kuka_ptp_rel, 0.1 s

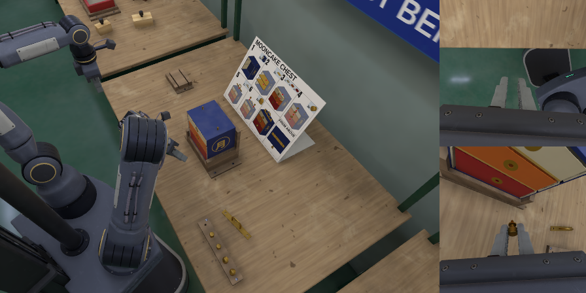R joints -36 36 10 114 -61 72 78, 397 -78 107, 37 -48 -80, 0 -85 52, 14. L joints -16 -1 -9 99 -20 85 -15, 363 270 260, 0 0 -100, -42 -91 0, 16. Torso joints 493. Base. Camera 27 -556 1023, 44 36 -82, 64 -77 0

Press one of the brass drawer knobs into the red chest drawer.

R: PTP_REL {A1 -2.08, A2 2.16, A3 -1.24, A4 0.13, A5 -3.05, A6 0.94, A7 4.20}
R: GRIP(0.0)
